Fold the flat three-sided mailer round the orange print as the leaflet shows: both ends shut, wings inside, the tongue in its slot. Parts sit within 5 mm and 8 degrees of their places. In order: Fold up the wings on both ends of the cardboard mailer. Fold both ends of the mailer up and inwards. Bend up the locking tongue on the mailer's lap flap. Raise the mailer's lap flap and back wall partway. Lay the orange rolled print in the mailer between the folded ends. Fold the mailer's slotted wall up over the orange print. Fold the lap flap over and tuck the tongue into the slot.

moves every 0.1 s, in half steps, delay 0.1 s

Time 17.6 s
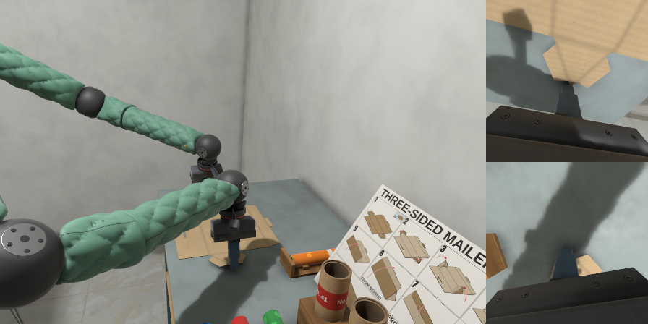C521 R500643435508596475404500471000e420569353 L471644535492596525404500472000e355569573

R493476519475500493500 L503478486523500506500
R494486517484500497500 L502486488513500505500
L501496492504500501500
hold
R493502508
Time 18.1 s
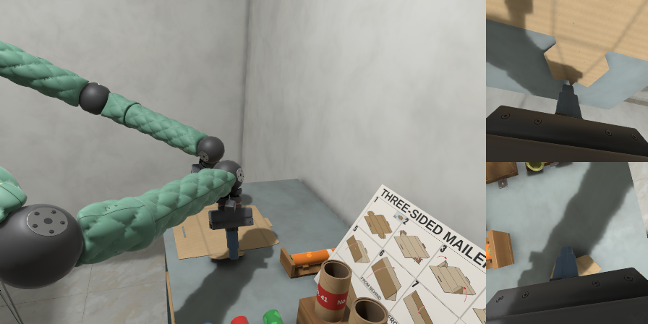C521 R500639436512590458404500471000e423567360 L471639534487590542404500472000e361564569

R494502506 L499504496
R496502499508500503500 L497504503491500497500
R499504491513500505500 L494504511486500497500
R499502491515500505500 L494502511484500497500
R498498495516500503540 L495502507485500495540
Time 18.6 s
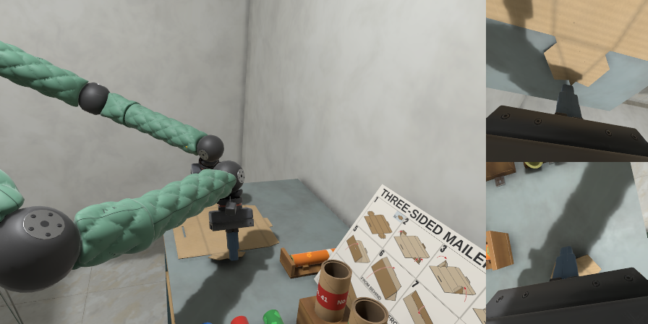C521 R500639435511592462404500471000e422567357 L471639535489592538404500472000e359565571

R493500502516500503540 L494504498485500495540
R490506505513500505540 L492508493485500495540
R487508512511500504540 L495510490487500495540
R490510518511500504540 L500512487489500496540e532512441
R491508520509500503532 L503510484490500499540
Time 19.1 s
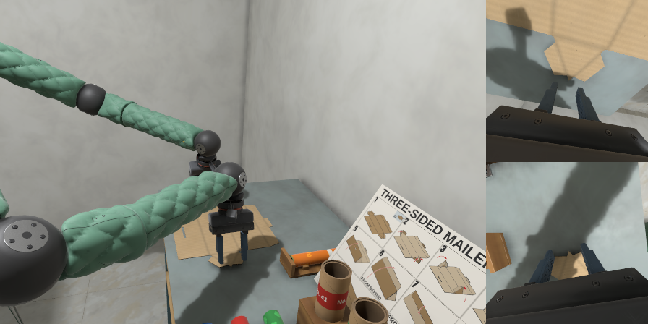C521 R499640435508596474404500471062e420568352 L470640534492596526404500472044e355567575

R493508519508500503500 L502510484490500499530
R493508519506500502500 L501510485
R492510516 L500512487
R493510514 L501512490
R495512509 L499512496
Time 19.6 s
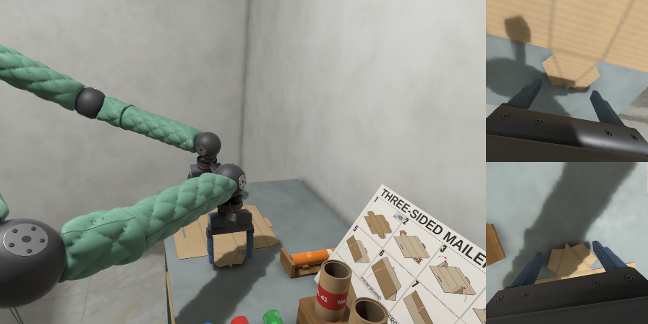C521 R498642440506598480404500472094e419570354 L471642529494598520404499472094e355570572

R496512505 L499514497
R497514503 L498516499
R497516501 L498518499
R497514501 L497516501
R497508501
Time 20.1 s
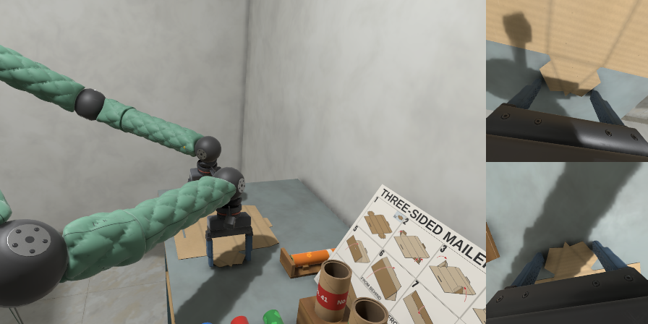C521 R497645440506598480404500471094e419571355 L471646529494598520404499472094e355571571

hold
R497500503500500500495 L497502501500500500495
hold
L497502501500500500495
hold
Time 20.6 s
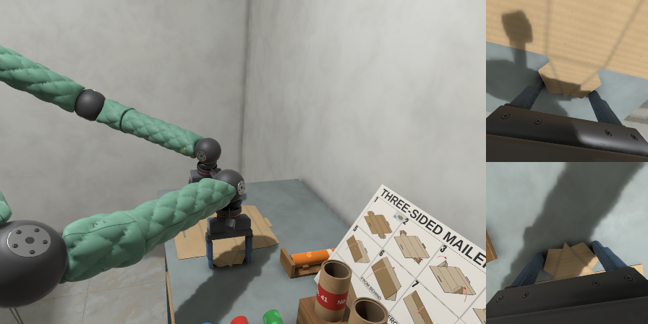C521 R497646440506598480404500472093e419571355 L471647529494598520404499472089e355571571

R497500501500500500495 L499502502498500499495
hold
L498502499500500500495
R497500503500500500495
L499502497501500498505
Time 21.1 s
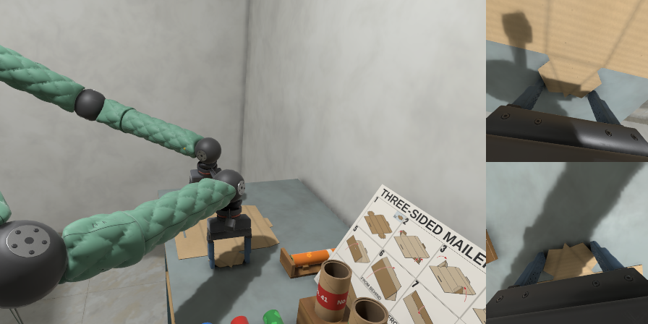C521 R498646440506598480404500472087e419571355 L471647529493598520404499472085e355571571

hold
L499502497498500499500
R496498505504500501495 L498498499494500498500
R496496505508500503500 L498496499491500497500
R496494505513500505500 L499494497484500497500
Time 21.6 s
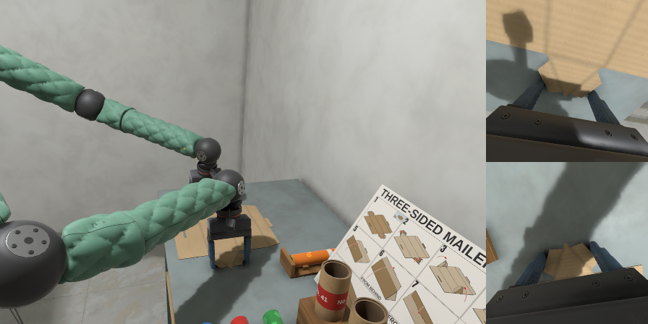C521 R498646440506598480404500472085e419571354 L471646529494598520404500472085e355571571

R496494505517500506500 L499496497480500495505
R495494507520500505495 L497496497481500493505
R495492507520500505505 L496496499481500493505
R495494507516500503505 L499494497485500495505
R497492508511500504505 L499494497488500498505
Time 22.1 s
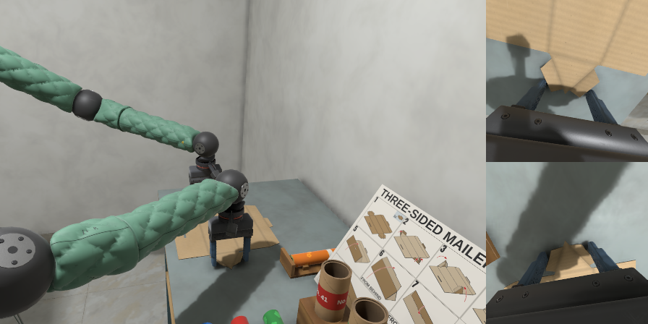C521 R497644440502600494404500472078e417571349 L471644529499600505404500472078e350573575

R497492509506500502505 L500494494494500498505
R496492511502500501505 L501496492496500499505
R494496511500498500505 L500498494498500499505
R495500507500498500505 L499502497500500500505
R497502503500500500505 L498502499500500500505
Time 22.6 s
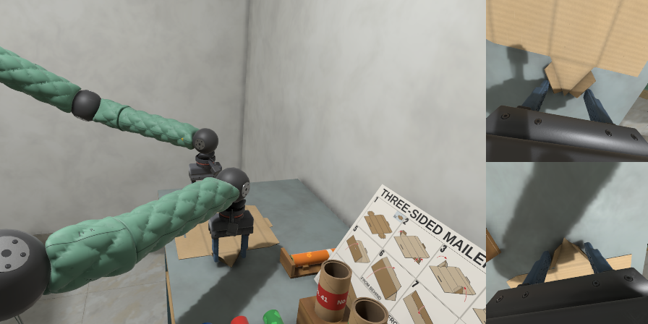C521 R497642442500600500404500471065e416571348 L472642527500600500404500472064e349573576

R497502501500500500505 L498502499500500500505
R497500501500500500505 L499502502500500500505
R497500503500500500505 L499502502500500500505
R497500503500500500505 L497502501498500499505
R497500503500500500505 L497502501498500499505
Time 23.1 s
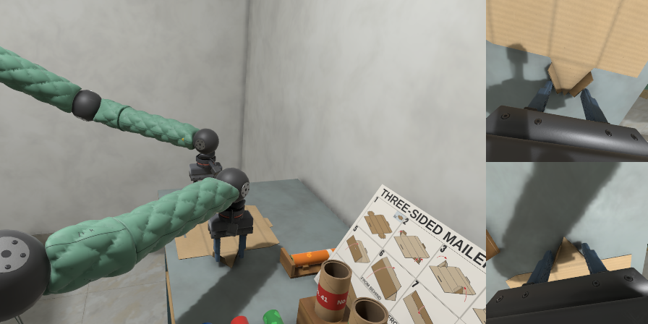C521 R497642442500600500404500472056e416571348 L472643527499600500404500472055e350573576

R497500501500500500505 L497502503500500500505
R499500502500500500505 L497502501500500500505
R499500502500500500505 L497502501500500500505
R497500503500500500505 L497502501500500500505
R497500503500500500505 L497502501500500500505
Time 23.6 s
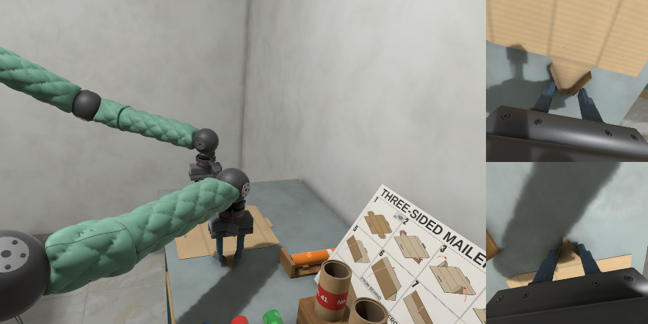C521 R497642442500600500404500472043e416571348 L472643527500600500404500472044e349573576

R497500503499500502505 L497502501500500500505
R497500503499500502505 L497502501498500499505
R497500503498500499505 L499502502498500499505
R497500501498500499505 L497502501500500500505
R497500501500500500505 L497502501500500500505
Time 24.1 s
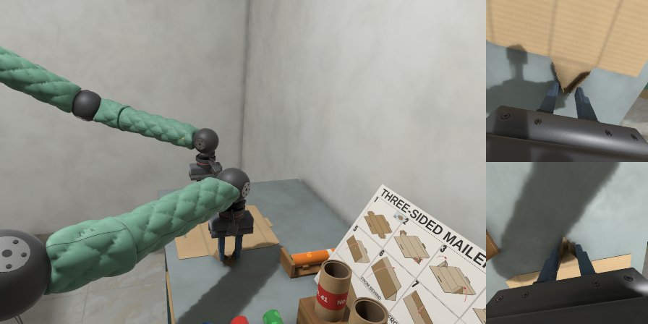C521 R497642442500600500404500472033e416571348 L472643527500600500404499472032e349573576

R497502501500500500505 L497502501500500500505
R497502503500500500505 L497502501500500500505
R497500503500500500505 L498502499501500498505
L498504499499500497506
L498504499498500499500
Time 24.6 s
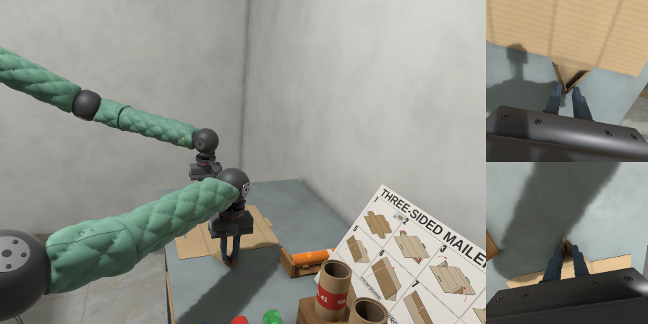C521 R497642442500600500404500472020e416571348 L472642527500600500404500472020e349573576

hold
hold
hold
R496498499 L496498501
hold
hold
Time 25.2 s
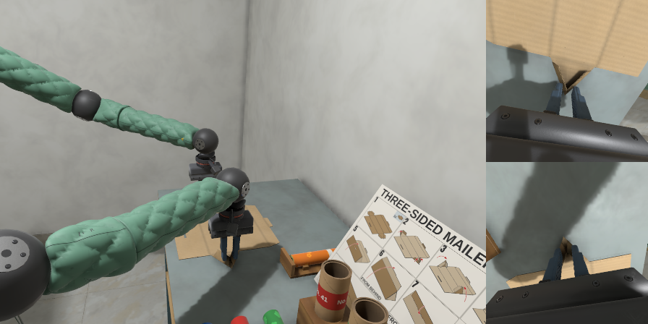C521 R497642441500600500404500472020e416571348 L472642527500600500404500472019e349573576

hold
hold
R505502487 L493504519
R513504469498498499490 L487506536503498499490
R521506452487498495480 L486510552514498503481
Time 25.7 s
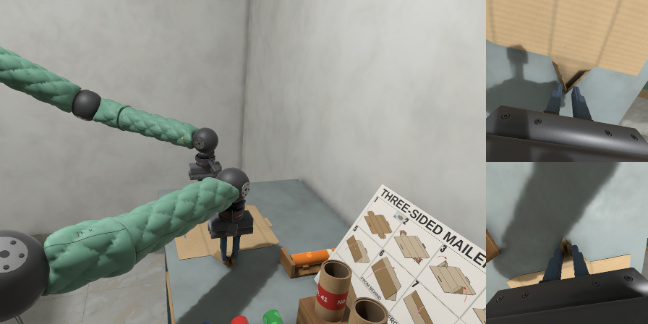C521 R497642441500600500404500472020e416571347 L471642528500600500404500472019e349573577

R521508454476500491500 L490512552523498506500
R514516473475500493500 L496518535525500507500
R503522492482500496500 L498522512517500506500
R497516503 L497518501509500503500
R497506503496500499500
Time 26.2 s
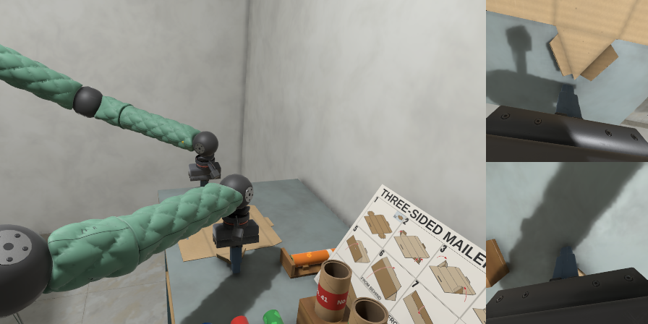C521 R502646432505599485404500471000e418569348 L470646537496599515404500471000e350571577

L496502501
hold
hold
hold
hold
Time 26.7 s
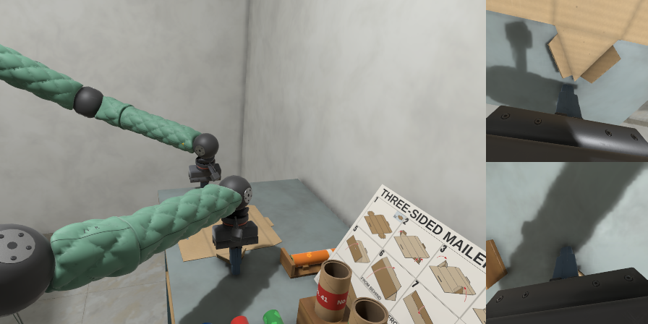C521 R502646432506598483404501471000e418569348 L469646537495598517404500471000e351570577

hold
R497490503 L497492501
R495480502 L497482501
R497472501 L497476501
R497474501 L497478501
R497484503 L497486501
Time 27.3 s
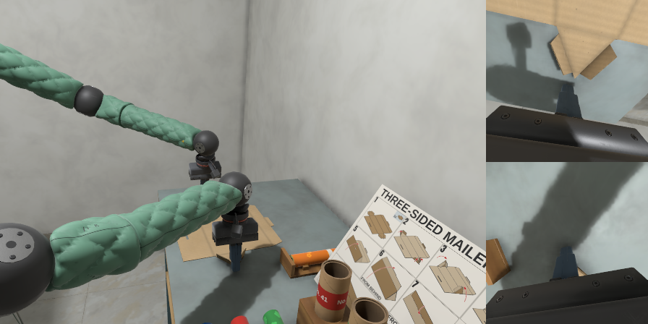C521 R502643432506598483404501471000e418568348 L470643537495598517404500471000e351569578

R497494503
L497502501
hold
hold
hold
R509518503500494500500 L496520492498496499500
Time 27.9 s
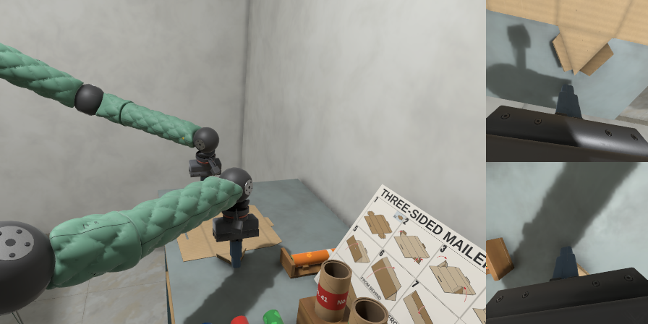C521 R502641432506598483404501471000e419567347 L470641537495598517404500471000e351568579

R522534504499490502500 L495538485498492499500
R518534504 L494538487500492500500
R508522503 L497524497500496500500
hold
R497504501 L497506503
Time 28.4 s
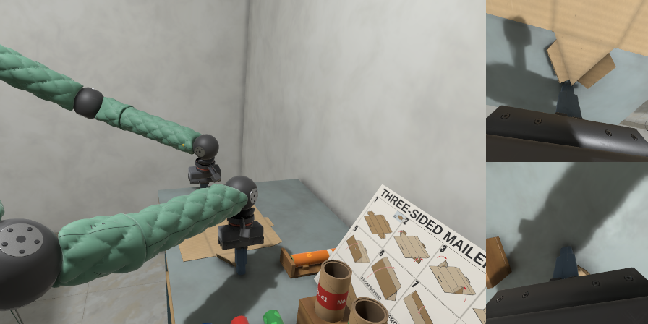C521 R505647432505598483406499467000e419568351 L469647535494598516406500467000e351571576

hold
hold
R495504509 L499506497
R491502514 L498504493
R490502518 L500504489
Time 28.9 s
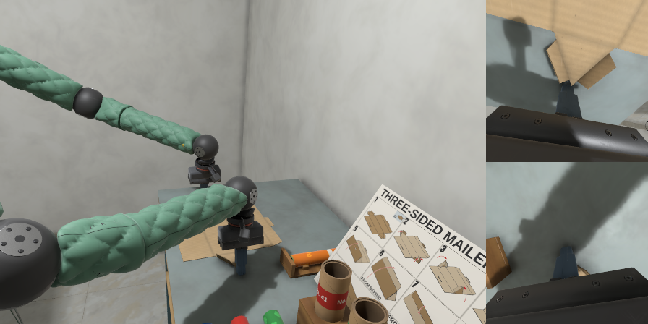C521 R505647432506598483406500467000e419568351 L469647535494599516406500467000e351571576

R492502516 L500504489
R493498513 L501500492e543500439
R494494511 L500496494e542500441
hold
L498498493498500499500
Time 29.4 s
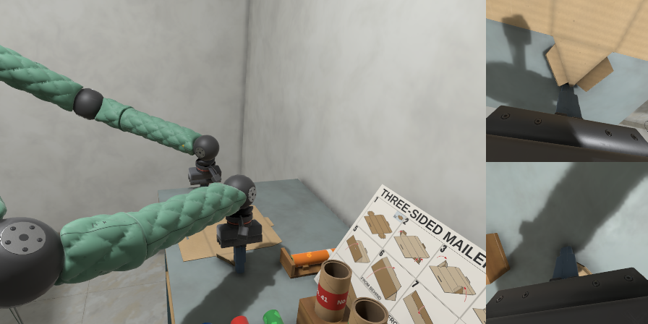C521 R504646434506598483406500467000e420568352 L469646534494598517406500467000e352571574

hold
L499500496
R494494511 L500498494
R493480513 L501482492
R492464516504498501500 L503466486
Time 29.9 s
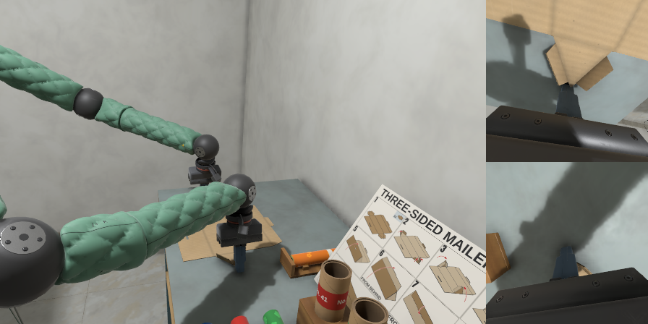C521 R504646434506598483406500467000e420568352 L469646534494598517406500467000e352571575

R490458522508498503500 L504458482492500497500
R489462526513500505500e493504489 L505464479487500495500
R487470529521500507500 L509472476479500493500
R486478533526500509500 L510478472474500491500
R484482539530500511500 L511484464470500489500
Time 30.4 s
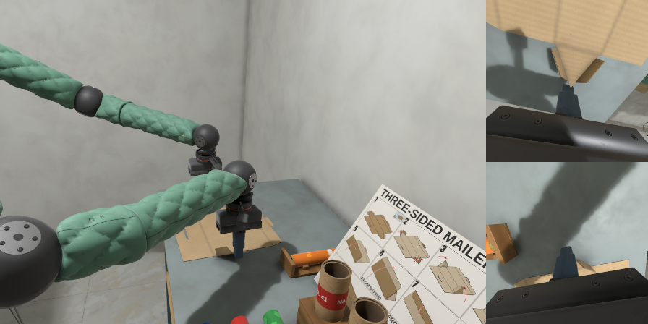C521 R503637438503600491406500467000e420567350 L471637530496599510406500467000e351570577

R481488546532500511500 L513490458468500489500
R480494550532500511500 L512498453466500488500
R477498551532500511500 L512500453466500488500
R474502548532500511500 L509504452466500488500
R473508546532500511500 L509508452466500488500
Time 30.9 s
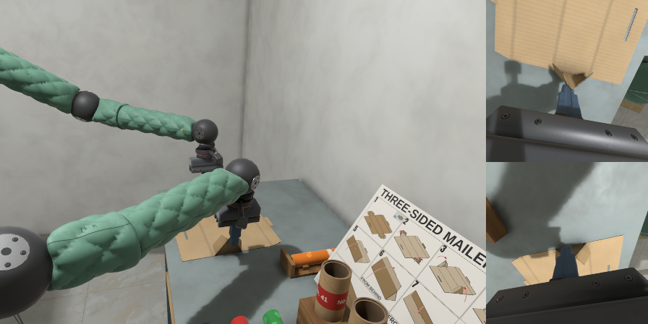C521 R499634449494598518406500467000e417571348 L474634519506598482406500467000e347575576

R479512541530500511500 L508514458468500489500e522532431
R485516537528500510500 L508518465472500490500
R490516528521500507500 L506518477479500493500
R492512516513500505500 L504512489487500495500
L499508496
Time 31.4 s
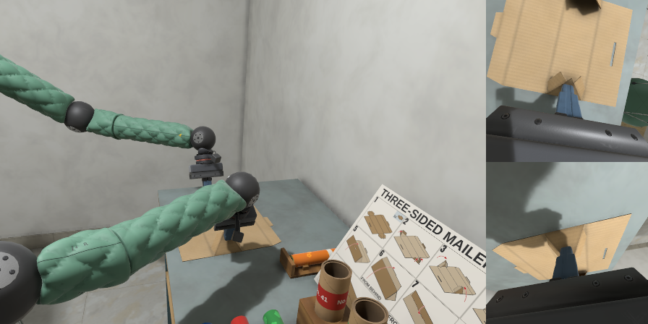C521 R495637458485590542406500467000e412577349 L477637509514590458406500467000e343584571

hold
hold
hold
hold
hold
